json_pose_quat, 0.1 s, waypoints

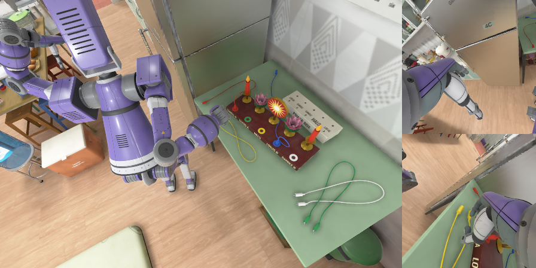R 46 -440 41, 12 -30 -95, 89 45 -3, 18, tips 17 23 106, 17 67 108, 6 44 74, -10 40 66. L 267 218 429, 0 0 -100, -82 57 0, 96, tips 15 12 123, 21 -106 124, 4 -106 125, -13 -107 122. Base. Camera -556 -434 924, 51 11 -85, -8 -98 -17
{"right": {"position": [0.046, -0.440, 0.041], "rotation": [0.129, 0.516, 0.841, -0.098], "gripper": 0.018, "thumb": [0.017, 0.023, 0.106], "index": [0.017, 0.067, 0.108], "middle": [0.006, 0.044, 0.074], "ring": [-0.010, 0.040, 0.066]}, "left": {"position": [0.267, 0.218, 0.429], "rotation": [0.000, -0.463, 0.886, -0.002], "gripper": 0.096, "thumb": [0.015, 0.012, 0.123], "index": [0.021, -0.106, 0.124], "middle": [0.004, -0.106, 0.125], "ring": [-0.013, -0.107, 0.122]}, "base": [0.000, 0.000, 0.000]}

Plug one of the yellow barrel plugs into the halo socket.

{"right": {"position": [0.056, -0.441, 0.031], "rotation": [0.109, 0.584, 0.799, -0.096], "gripper": 0.014, "thumb": [0.017, 0.026, 0.106], "index": [0.017, 0.066, 0.107], "ring": [-0.010, 0.040, 0.065]}, "left": {"rotation": [0.000, -0.463, 0.886, -0.001]}, "base": [0.000, 0.000, 0.001]}
